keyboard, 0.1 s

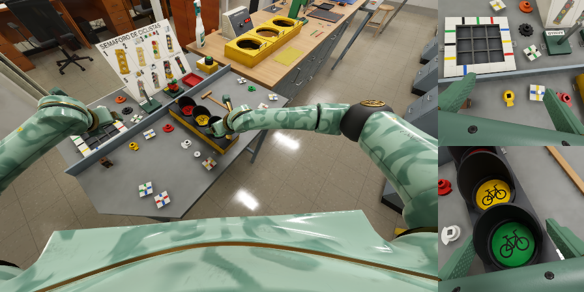R -5 502 424, -39 76 52, 81 1 59, 99. L -412 402 346, -32 77 56, 87 0 49, 99. Base. Camera 591, 0 85 53, 100 0 0

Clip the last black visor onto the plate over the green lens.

R> d1 r15 s1
